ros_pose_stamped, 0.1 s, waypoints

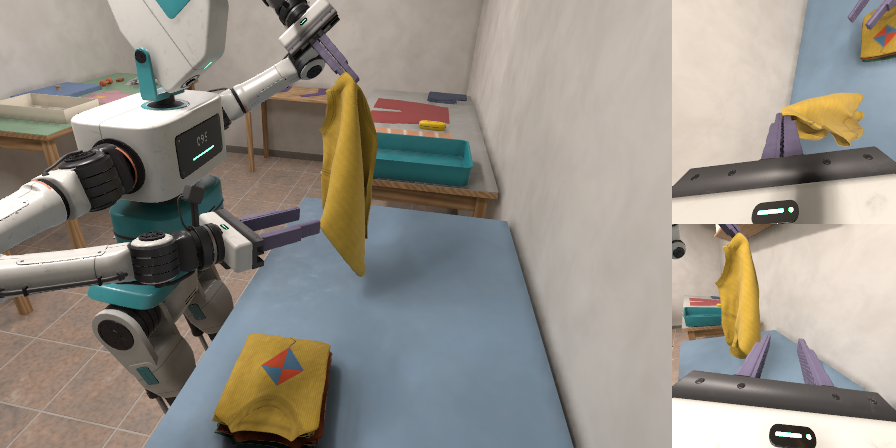R 448 -215 321, 61 78 -9, 79 -62 0, 50. L 473 75 517, 73 -26 -63, -68 -31 -66, 2. Base. Camera 639 -863 691, -17 86 -49, 98 21 3
right_pose: {position: {x: 0.4479, y: -0.2145, z: 0.3211}, orientation: {x: -0.664, y: -0.325, z: -0.606, w: 0.295}}
right_gripper: {position: 0.0500}
left_pose: {position: {x: 0.4732, y: 0.0753, z: 0.5173}, orientation: {x: -0.702, y: 0.568, z: -0.404, w: 0.145}}
left_gripper: {position: 0.0024}
base: {forward: 0.0000, left: 0.0000, turn_left: 0.000}

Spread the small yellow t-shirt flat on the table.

right_pose: {position: {x: 0.4479, y: -0.2142, z: 0.3222}, orientation: {x: -0.668, y: -0.327, z: -0.601, w: 0.293}}
left_pose: {position: {x: 0.4828, y: 0.0775, z: 0.5172}, orientation: {x: -0.748, y: 0.502, z: -0.417, w: 0.117}}
left_gripper: {position: 0.0005}
base: {forward: 0.0000, left: 0.0000, turn_left: -0.001}
